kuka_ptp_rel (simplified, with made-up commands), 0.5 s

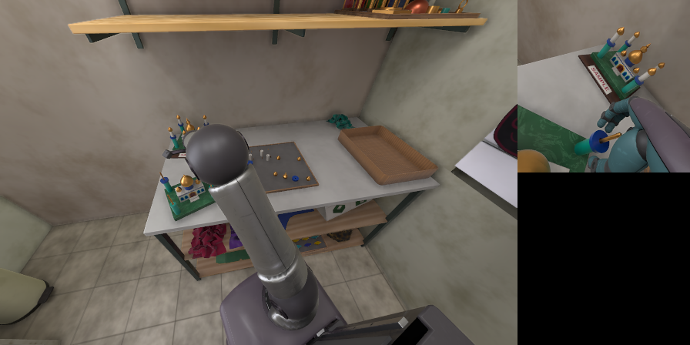R joints -21 33 -17 86 2 25 9, 667 80 917, 1 -3 -100, 100 -4 1, 42, tips 15 18 124, 24 75 125, 6 76 125, -10 42 59, -22 40 54. Torso joints 577. Base. Camera 14 116 1466, 62 -34 -71, -47 -88 0

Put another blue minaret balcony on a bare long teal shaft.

PTP_REL {A1 0.31, A2 -4.28, A3 -0.42, A4 -2.40, A5 -0.60, A6 6.50, A7 -0.79}
GRIP(42.2)
SET_ring({ring_x 0.1, ring_y -0.1, ring_z 3.9})
SET_little({little_x 0.6, little_y -0.3, little_z 2.4})
